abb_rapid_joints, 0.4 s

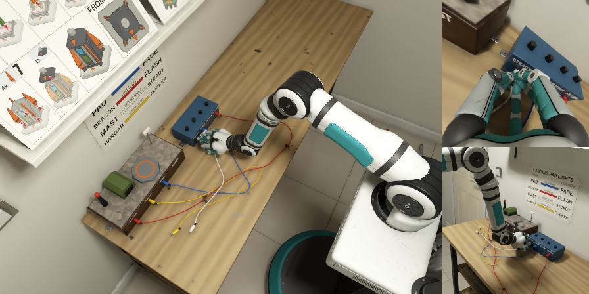R joints 11 74 92 -17 -48 116, 762 -88 49, 88 4 -47, -14 -94 -32, 5, tips 0 -10 145, 10 -3 145, 5 8 145, -6 11 146, -12 -6 146. Torso joints 872. Base. Camera 265 502 1190, 31 -44 -84, -85 -52 -4
MoveAbsJ [11.5,73.7,91.5,-16.6,-47.5,116.3], vmax, fine, tool0;
g_MoveTo 5.1;
Set_thumb [0.0,-9.8,145.1];
Set_index [9.7,-3.3,145.4];
Set_middle [5.4,7.6,145.2];
Set_ring [-6.1,11.0,146.1];
Set_little [-11.9,-6.3,145.7];
Set_torso [871.8];
Set_base [0.0,0.0,0.0];

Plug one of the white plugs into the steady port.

MoveAbsJ [11.2,74.5,89.0,-16.6,-46.3,116.8], vmax, fine, tool0;
g_MoveTo 0.0;
Set_thumb [0.0,-6.6,144.1];
Set_index [4.1,-1.2,142.1];
Set_middle [2.2,3.0,142.2];
Set_ring [-2.2,3.0,142.1];
Set_little [-4.9,-1.3,142.7];
Set_base [0.1,0.0,0.0];
